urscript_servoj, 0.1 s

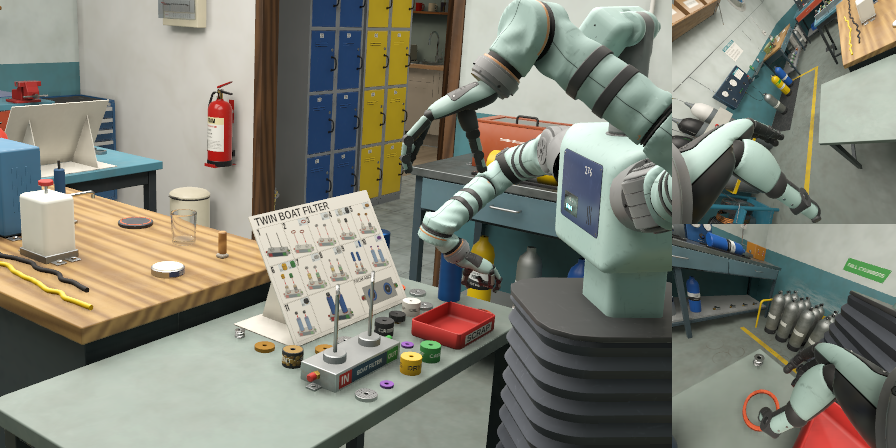R joints 1 76 -35 120 130 -128 -59, 132 -407 73, -21 -37 -90, -88 48 1, 35, tips 13 6 101, 13 71 101, 5 37 62. L joints 73 97 -31 104 129 -108 65, 429 384 523, 0 0 -100, -100 0 0, 81, tips 13 10 103, 18 -89 104, 3 -90 105. Torso joints 324. Base. Camera 670 1437 722, -9 -96 -26, -100 8 4
servoj([0.0193, 1.3255, -0.6128, 2.0867, 2.2741, -2.2354, -1.0270]) # right
rq_move(145) # right
set_thumb([0.013, 0.006, 0.101]) # right
set_index([0.013, 0.071, 0.101]) # right
set_middle([0.005, 0.037, 0.062]) # right
servoj([1.2803, 1.6980, -0.5386, 1.8100, 2.2586, -1.8935, 1.1348]) # left
rq_move(0) # left
set_thumb([0.013, 0.010, 0.103]) # left
set_index([0.018, -0.089, 0.104]) # left
set_middle([0.003, -0.090, 0.105]) # left
set_torso([0.324])
set_base([0.000, 0.000, 0.0000])

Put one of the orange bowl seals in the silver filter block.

servoj([-0.0017, 1.2247, -0.6222, 2.0045, 2.1729, -2.2455, -1.0597]) # right
rq_move(179) # right
set_thumb([0.014, 0.016, 0.101]) # right
set_index([0.014, 0.062, 0.100]) # right
set_middle([0.005, 0.037, 0.060]) # right
servoj([1.2771, 1.6990, -0.5383, 1.8115, 2.2567, -1.8898, 1.1334]) # left
